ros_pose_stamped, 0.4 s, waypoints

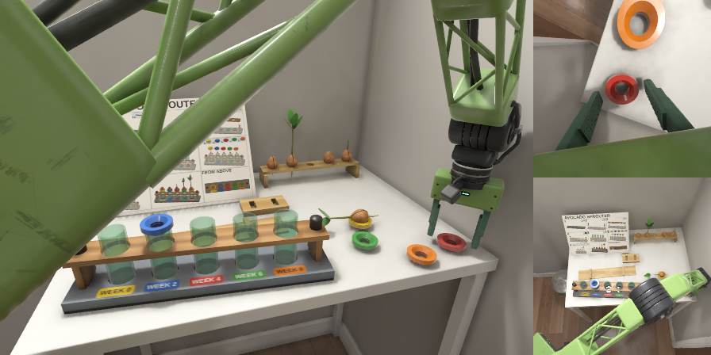R 973 -273 24, 0 0 -100, 8 100 0, 69. Base. Camera 310 -217 402, 79 47 -40, 51 -86 -1
pose: {position: {x: 0.9730, y: -0.2727, z: 0.0244}, orientation: {x: -0.042, y: -0.999, z: 0.000, w: 0.002}}
gripper: {position: 0.0694}
base: {forward: 0.0000, left: 0.0000, turn_left: 0.000}

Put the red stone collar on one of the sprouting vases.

pose: {position: {x: 0.9733, y: -0.2728, z: 0.0088}, orientation: {x: -0.042, y: -0.999, z: 0.000, w: 0.002}}
